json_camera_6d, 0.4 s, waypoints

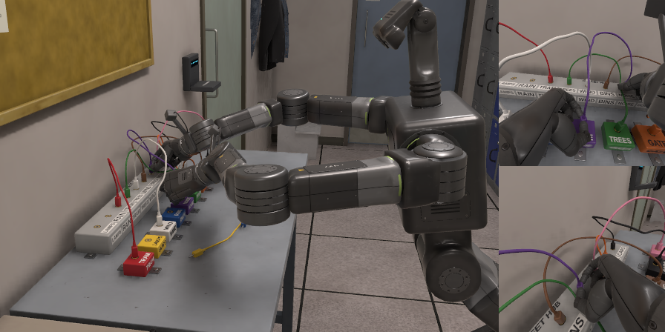R -283 7 1497, -71 69 13, -18 -35 92, 2, tips 17 34 107, 19 56 109, 6 45 63, -10 43 56, -22 42 51. L -186 73 1363, -15 49 86, 98 -2 18, 2, tips 19 -34 107, 19 -56 109, 6 -45 63, -11 -43 56, -22 -42 51. Base. Camera 1376, 1 -95 -32
{"right": {"position": [-0.283, 0.007, 1.497], "rotation": [-0.682, -0.629, -0.372, -0.178, -0.350, 0.919], "gripper": 0.002, "thumb": [0.017, 0.034, 0.107], "index": [0.019, 0.056, 0.109], "middle": [0.006, 0.045, 0.063], "ring": [-0.010, 0.043, 0.056], "little": [-0.022, 0.042, 0.051]}, "left": {"position": [-0.186, 0.073, 1.363], "rotation": [-0.107, -0.871, 0.480, 0.983, -0.020, 0.183], "gripper": 0.002, "thumb": [0.019, -0.034, 0.107], "index": [0.019, -0.056, 0.109], "middle": [0.006, -0.045, 0.063], "ring": [-0.011, -0.043, 0.056], "little": [-0.022, -0.042, 0.051]}, "base": [0.000, 0.000, 0.000]}

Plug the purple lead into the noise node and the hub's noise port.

{"right": {"position": [-0.283, 0.012, 1.498], "rotation": [-0.685, -0.627, -0.372, -0.179, -0.350, 0.920], "gripper": 0.000, "thumb": [0.021, 0.060, 0.089], "index": [0.024, 0.032, 0.090], "middle": [0.006, 0.045, 0.063], "ring": [-0.010, 0.043, 0.056], "little": [-0.022, 0.042, 0.051]}, "left": {"position": [-0.186, 0.078, 1.365], "rotation": [-0.111, -0.869, 0.482, 0.983, -0.025, 0.182], "gripper": 0.000, "thumb": [0.021, -0.056, 0.093], "index": [0.025, -0.032, 0.088], "middle": [0.006, -0.044, 0.063], "ring": [-0.011, -0.043, 0.055], "little": [-0.022, -0.042, 0.051]}, "base": [0.000, 0.000, 0.000]}
